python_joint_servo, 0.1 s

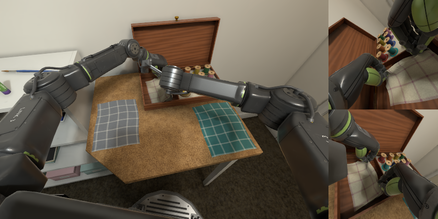R joints 78 8 -88 87 -145 85 -72, 564 57 62, 17 22 -96, 92 -39 7, 0, tips 16 43 122, 22 51 125, 3 47 125, -13 47 121, -27 49 109. L joints 76 28 -77 59 94 -46 -38, 669 117 53, 20 -4 -98, -53 84 -14, 0, tips 19 -44 122, 20 -57 126, 6 -48 126, -13 -47 122, -28 -49 110. Torso joints 332. Base. Head 9 52. Camera 98 13 514, 61 9 -79, 15 -99 0
right.servo_j([1.365, 0.138, -1.537, 1.513, -2.535, 1.483, -1.251])
right.gripper.move(0.000)
right.move_thumb(0.016, 0.043, 0.122)
right.move_index(0.022, 0.051, 0.125)
right.move_middle(0.003, 0.047, 0.125)
right.move_ring(-0.013, 0.047, 0.121)
right.move_little(-0.027, 0.049, 0.109)
left.servo_j([1.324, 0.486, -1.341, 1.034, 1.644, -0.806, -0.656])
left.gripper.move(0.000)
left.move_thumb(0.019, -0.044, 0.122)
left.move_index(0.020, -0.057, 0.126)
left.move_middle(0.006, -0.048, 0.126)
left.move_ring(-0.013, -0.047, 0.122)
left.move_little(-0.028, -0.049, 0.110)
torso.move(0.332)
base.move(0.000, 0.000, 0.000)
head.move(0.151, 0.901)

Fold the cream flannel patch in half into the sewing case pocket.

right.servo_j([1.369, 0.129, -1.513, 1.500, -2.498, 1.489, -1.257])
right.move_thumb(0.019, 0.069, 0.109)
right.move_index(0.019, 0.032, 0.116)
right.move_middle(0.005, 0.037, 0.120)
right.move_little(-0.027, 0.050, 0.109)
left.servo_j([1.332, 0.505, -1.338, 1.059, 1.643, -0.817, -0.646])
left.move_thumb(0.018, -0.064, 0.112)
left.move_index(0.020, -0.040, 0.119)
left.move_middle(0.005, -0.039, 0.121)
left.move_ring(-0.013, -0.048, 0.122)
left.move_little(-0.027, -0.050, 0.109)
